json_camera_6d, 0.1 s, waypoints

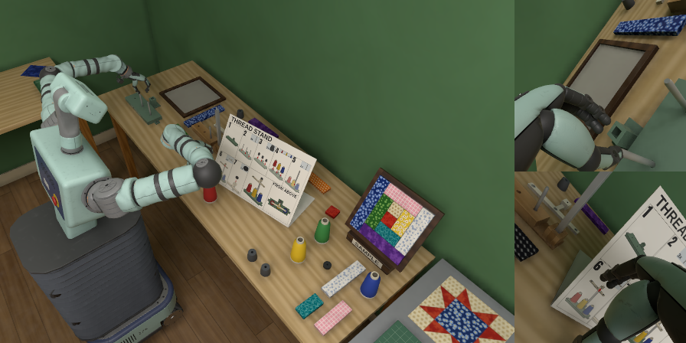R -234 -54 1606, 0 69 72, 78 -45 44, 81, tips 13 -10 103, 18 89 104, 3 90 105. L -575 -403 2004, -1 69 72, -90 31 -30, 26, tips 13 -21 104, 20 -59 105, 5 -59 105. Base. Camera 1287, 1 -69 -72
{"right": {"position": [-0.234, -0.054, 1.606], "rotation": [-0.629, -0.563, 0.536, 0.777, -0.454, 0.435], "gripper": 0.081, "thumb": [0.013, -0.010, 0.103], "index": [0.018, 0.089, 0.104], "middle": [0.003, 0.090, 0.105]}, "left": {"position": [-0.575, -0.403, 2.004], "rotation": [0.432, 0.656, -0.618, -0.902, 0.308, -0.304], "gripper": 0.026, "thumb": [0.013, -0.021, 0.104], "index": [0.020, -0.059, 0.105], "middle": [0.005, -0.059, 0.105]}, "base": [0.000, 0.000, 0.000]}

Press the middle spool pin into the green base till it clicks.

{"right": {"position": [-0.234, -0.054, 1.606], "rotation": [-0.631, -0.563, 0.534, 0.776, -0.453, 0.439], "gripper": 0.081, "thumb": [0.013, -0.010, 0.103], "index": [0.018, 0.089, 0.104], "middle": [0.003, 0.090, 0.105]}, "left": {"position": [-0.574, -0.401, 2.007], "rotation": [0.429, 0.656, -0.621, -0.903, 0.306, -0.300], "gripper": 0.029, "thumb": [0.013, -0.017, 0.105], "index": [0.020, -0.061, 0.105], "middle": [0.005, -0.061, 0.105]}, "base": [0.000, 0.001, 0.000]}
